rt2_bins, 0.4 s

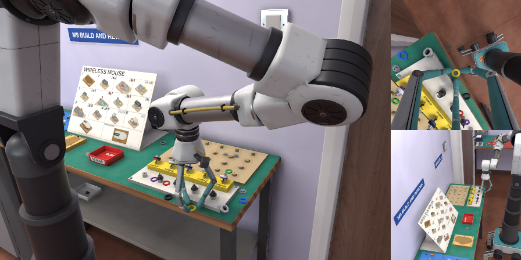R 284 -184 15, 0 0 -100, -58 82 0, 26, tips 0 -20 199, 17 10 199, -17 10 200. Camera -268 -622 545, 73 55 -40, 58 -81 -5

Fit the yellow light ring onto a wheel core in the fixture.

0 128 128 127 128 128 128 229 128 132 128 125 126 128 131 125 128
